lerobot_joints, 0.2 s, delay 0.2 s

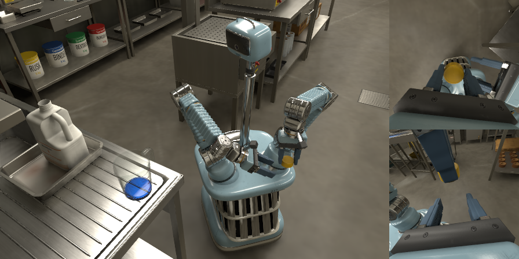R joints -5 -17 7 129 50 49 91, 363 -48 851, 30 84 -46, 94 -34 0, 58. L joints -21 17 35 78 155 -98 34, 385 6 904, 11 -4 -99, -34 -94 0, 47. Torso joints 254. Camera 1083 -486 1704, -77 15 -63, 22 97 -4
{"right_j1.pos": -5.3, "right_j2.pos": -17.1, "right_j3.pos": 7.1, "right_j4.pos": 128.6, "right_j5.pos": 49.8, "right_j6.pos": 49.4, "right_j7.pos": 91.0, "right_grip.pos": 61, "left_j1.pos": -21.3, "left_j2.pos": 16.9, "left_j3.pos": 34.7, "left_j4.pos": 78.4, "left_j5.pos": 155.0, "left_j6.pos": -98.2, "left_j7.pos": 33.6, "left_grip.pos": 50, "t1.pos": 253.8}

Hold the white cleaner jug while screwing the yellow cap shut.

{"right_j1.pos": -2.4, "right_j2.pos": -22.5, "right_j3.pos": 2.2, "right_j4.pos": 129.7, "right_j5.pos": 49.0, "right_j6.pos": 53.0, "right_j7.pos": 90.0, "right_grip.pos": 40, "left_j1.pos": -24.1, "left_j2.pos": 18.8, "left_j3.pos": 30.9, "left_j4.pos": 78.4, "left_j5.pos": 153.2, "left_j6.pos": -97.4, "left_j7.pos": 53.3, "left_grip.pos": 39, "t1.pos": 253.8}
